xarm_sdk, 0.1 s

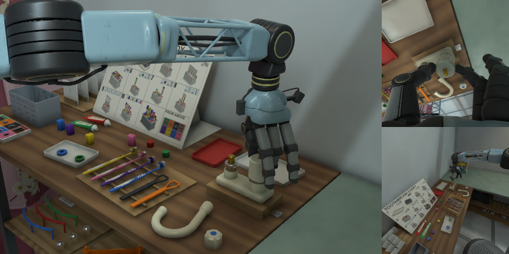R 881 -228 133, 0 -1 -100, -4 -100 0, 41, tips 0 -33 175, 30 94 176, 0 31 177, -30 95 176. Camera 347 -1058 683, 36 83 -44, 92 -40 0
arm.set_servo_cartesian([881.4, -227.9, 132.7, 179.7, -0.2, -2.3])
arm.set_gripper_position(230)
arm.move_thumb(0.0, -33.4, 175.2)
arm.move_index(30.3, 94.1, 176.0)
arm.move_middle(0.0, 31.1, 177.2)
arm.move_ring(-30.3, 95.3, 175.7)

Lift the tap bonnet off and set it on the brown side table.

arm.set_servo_cartesian([880.7, -227.7, 133.4, 179.7, -0.2, 19.7])
arm.set_gripper_position(147)
arm.move_thumb(0.0, -0.4, 162.4)
arm.move_index(30.3, 94.2, 176.0)
arm.move_middle(0.0, -16.2, 154.3)
arm.move_ring(-30.3, 94.9, 175.9)
